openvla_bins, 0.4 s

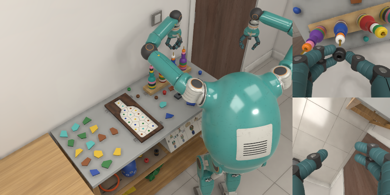R 648 -323 1931, 4 70 72, -94 -22 26, 45, tips 0 -32 145, 12 30 146, -12 31 146. L 174 -326 1949, 1 63 78, -93 29 -23, 12, tips 0 14 145, 12 -16 146, -12 -14 146. Base. Camera 1434, -4 -70 -71

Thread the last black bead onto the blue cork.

128 128 128 128 128 128 92 128 128 128 128 128 128 128 128 128 129 142 143 121 132 127 1 128 128 128 128 128 128 128 128 128 128 128 128
